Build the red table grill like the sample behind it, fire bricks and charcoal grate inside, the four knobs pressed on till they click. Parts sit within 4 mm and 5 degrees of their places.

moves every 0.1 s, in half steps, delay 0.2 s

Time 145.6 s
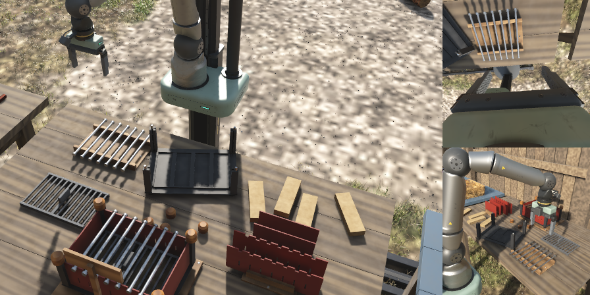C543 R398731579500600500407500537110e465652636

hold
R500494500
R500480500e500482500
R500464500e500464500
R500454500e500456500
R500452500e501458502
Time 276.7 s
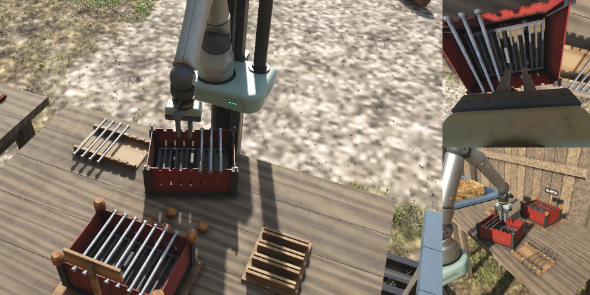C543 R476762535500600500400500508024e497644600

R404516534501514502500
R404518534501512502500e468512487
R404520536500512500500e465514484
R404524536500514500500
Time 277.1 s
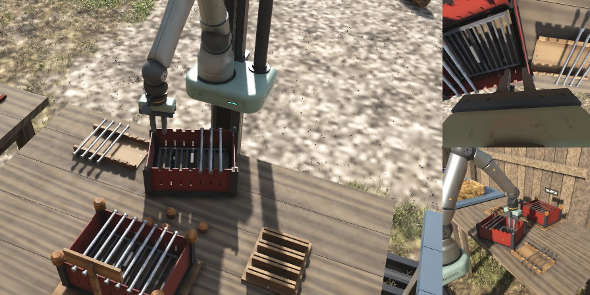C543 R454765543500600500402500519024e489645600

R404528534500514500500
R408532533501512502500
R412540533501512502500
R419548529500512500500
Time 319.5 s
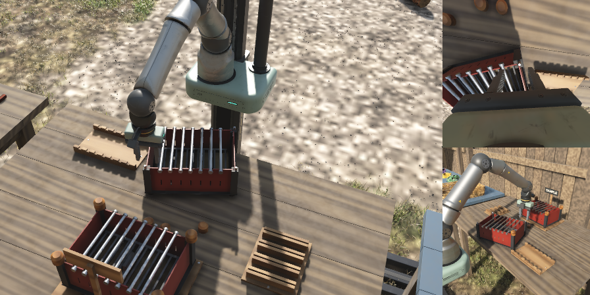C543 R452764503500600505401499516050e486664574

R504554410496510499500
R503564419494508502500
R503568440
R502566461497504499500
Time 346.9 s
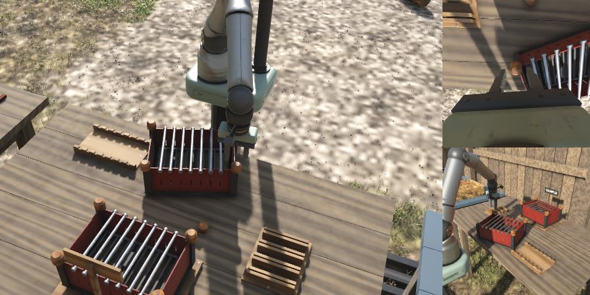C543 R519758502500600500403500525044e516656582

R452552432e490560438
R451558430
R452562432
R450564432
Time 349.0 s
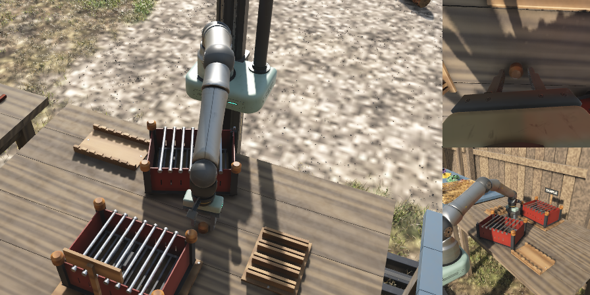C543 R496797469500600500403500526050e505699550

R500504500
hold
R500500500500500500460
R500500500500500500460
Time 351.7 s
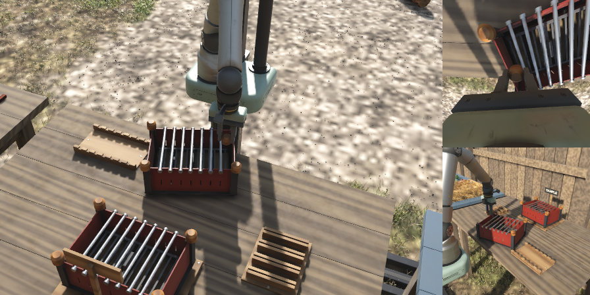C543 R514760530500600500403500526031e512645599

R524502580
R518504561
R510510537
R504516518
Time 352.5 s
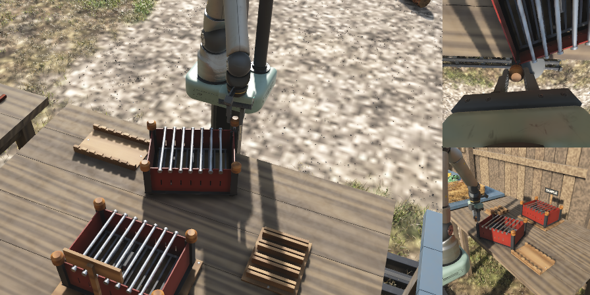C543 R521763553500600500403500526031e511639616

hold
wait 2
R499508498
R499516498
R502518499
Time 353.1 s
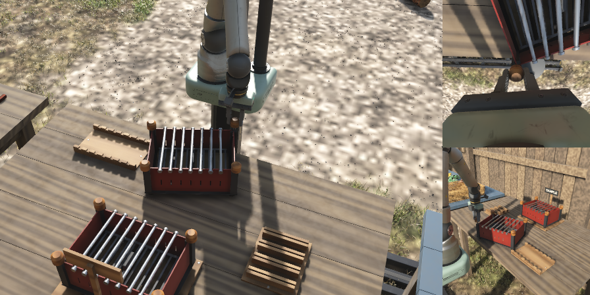C543 R521764553500600500403500526031e511639615

R503516501
R500516500
R500514500
hold
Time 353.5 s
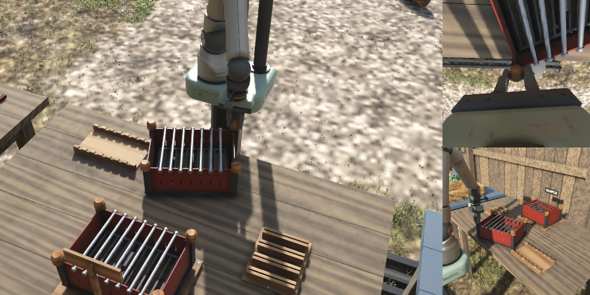C543 R521767553500600500403500526031e512640612

hold
R500504500500500500513
hold
hold
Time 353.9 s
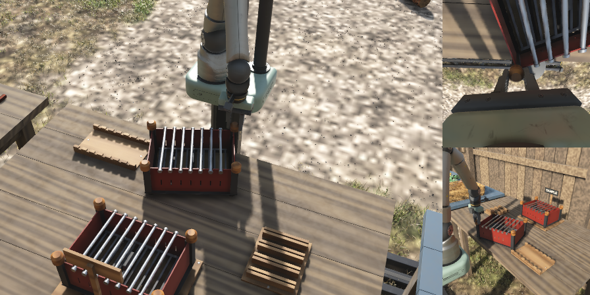C543 R521768553500600500403500526031e512640610

hold
R501496502
R500480500
R500464500
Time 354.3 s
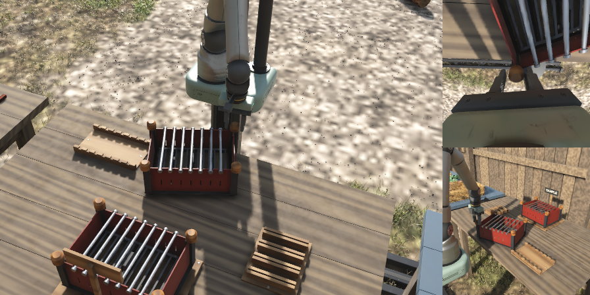C543 R521769553500600500403500526044e512640610

R501466502
R501478502
R499488498
R499496498
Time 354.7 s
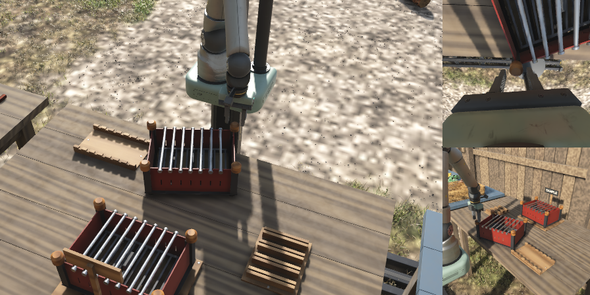C543 R521763554500600500403500526044e511639615

hold
R500500500500500500460
R500500500500500500460
R500500500500500500460
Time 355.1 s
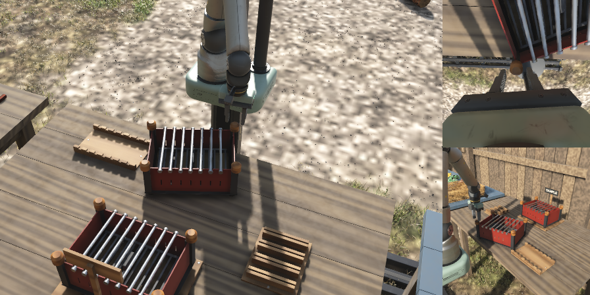C543 R521762553500600500403500526044e510638616

R500500500500500500489
R500502500
R500512500
R500522500
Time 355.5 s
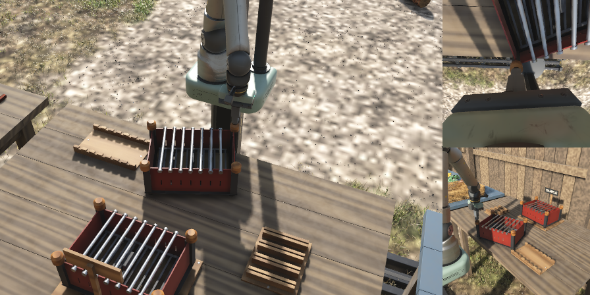C543 R521762553500600500403500526000e510638616

R500524500
R501530502
R501532502
R501528502
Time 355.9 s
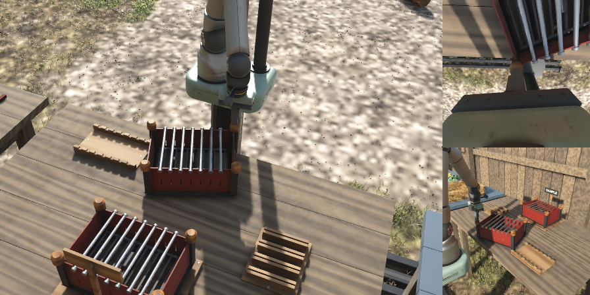C543 R521763553500600499403500526000e511639614

R500510500
R500494500
R501490502
R501490502498500501540
R500496500498500501540
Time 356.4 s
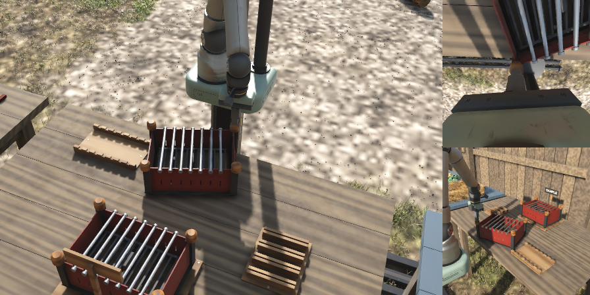C543 R521763553500600500403500526000e511639615

R499500498500500500540
R500500500500500500514
R500502500
R500512500
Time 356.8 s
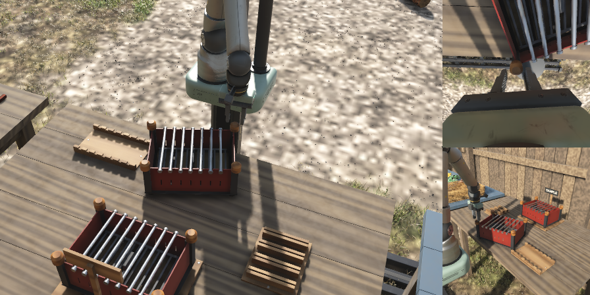C543 R521762553500600500403500526040e510638616

R500522500
R500526500e515506480
R500524500
R500516500
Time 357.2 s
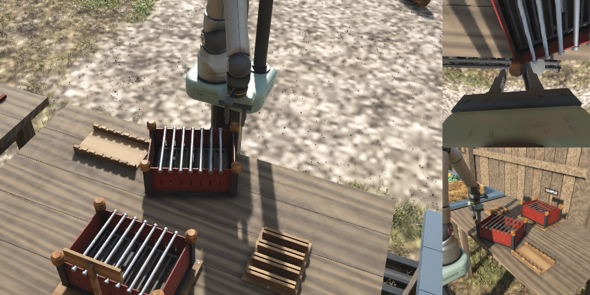C543 R521764553500600500403500526044e511639614

R500506500
hold
R500500500500500500460
R500500500500500500460
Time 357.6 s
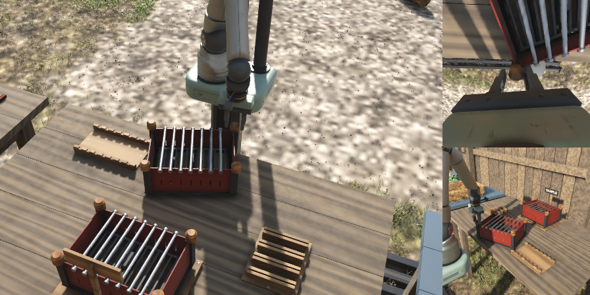C543 R521768553500600499403500526044e513640612

R500500500500500500460
R500500500500500500490
R500500500500500500490
R500500500500500500490
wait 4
R500498500
R500496500
hold
hold
R500496500500500500513
hold
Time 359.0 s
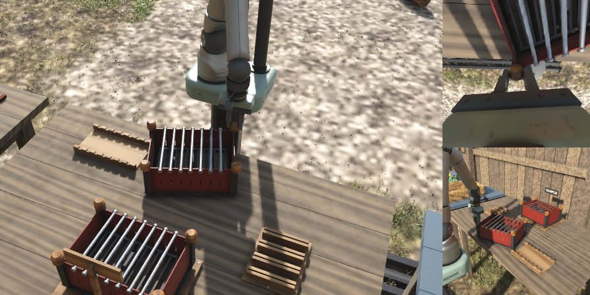C543 R521768553500600499403500525031e513640612

hold
hold
hold
hold
R500480500
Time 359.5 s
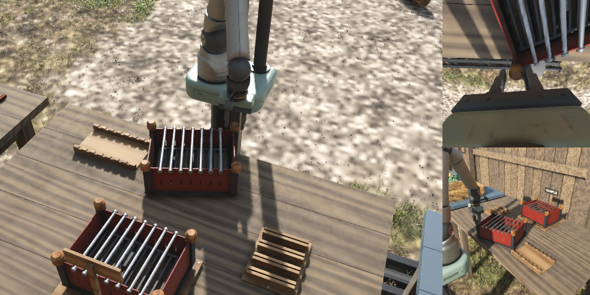C543 R521767553500600499403500525044e513640612

R500458500
R497442497
R491432490
R474424479
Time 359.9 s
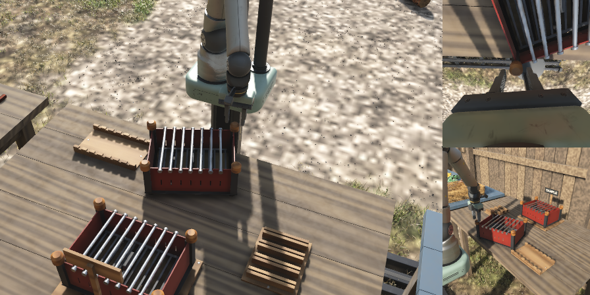C543 R520761553500600499403500525044e511638616

R460420467
R450422457
R448426456
R448430456
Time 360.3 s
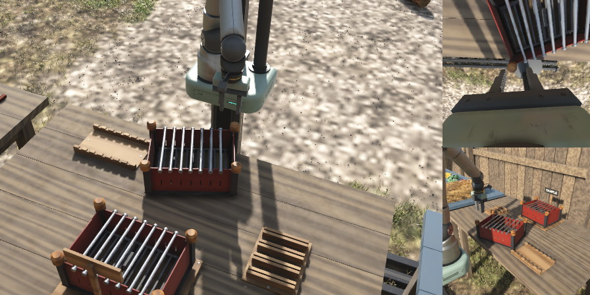C543 R514744548500600499403500525044e507636624

R450434456
R456444462
R465456470
R477476480
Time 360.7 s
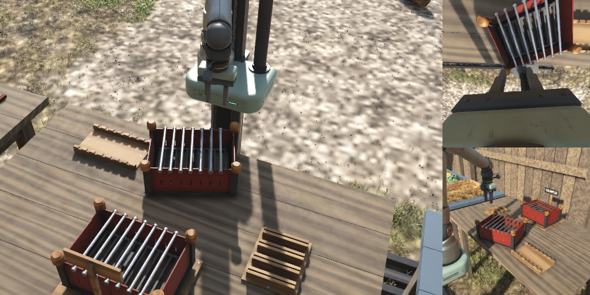C543 R503729538500600499403500525044e505637623

R485494488
R494506494
R499512498
hold
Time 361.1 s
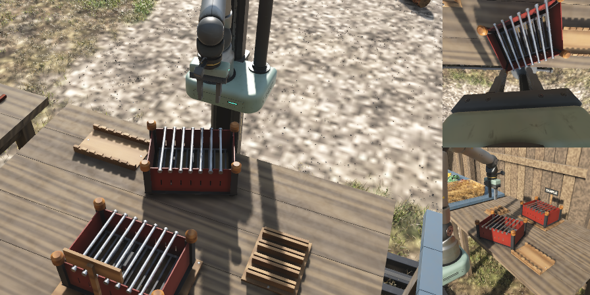C543 R498725534500600500403500525044e505637620

R500504500
hold
R500500500
hold
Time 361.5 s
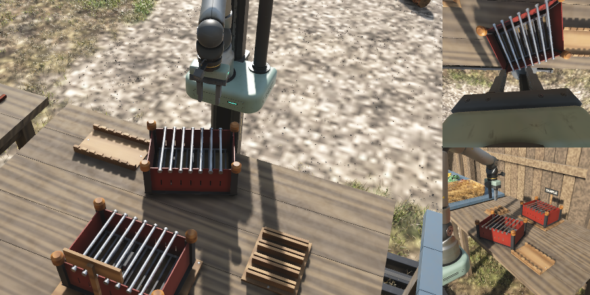C543 R498726534500600499403500525044e505637620

hold
hold
hold
hold
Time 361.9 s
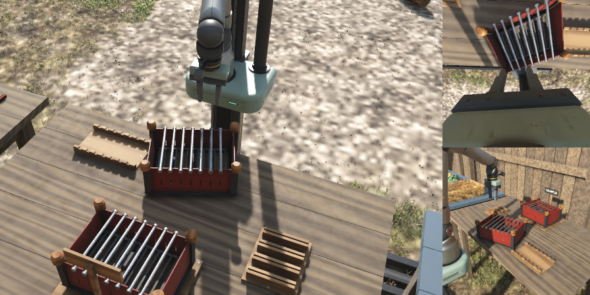C543 R498726534500600499403500525044e505637620

hold
hold
hold
hold
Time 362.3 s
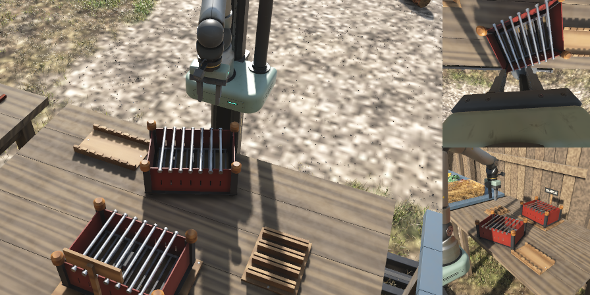C543 R498726534500600499403500525044e505637620

done
